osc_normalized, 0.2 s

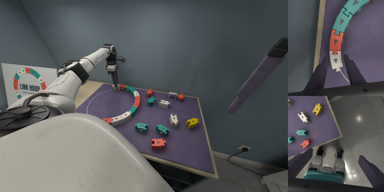R 371 -42 336, 0 0 -100, 0 -100 0, 128. L 427 686 64, 0 0 -100, -67 -75 0, 44. Base. Head 46 40. Camera 129 61 488, 53 55 -64, 72 -70 0

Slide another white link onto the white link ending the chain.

[0.000, 0.000, 0.000, 0.000, 0.000, 0.000, -1.00, 0.032, -0.104, 0.106, 0.001, -0.001, -0.027, 0.31, 0.000, 0.000, 0.000, 0.000, 0.000]
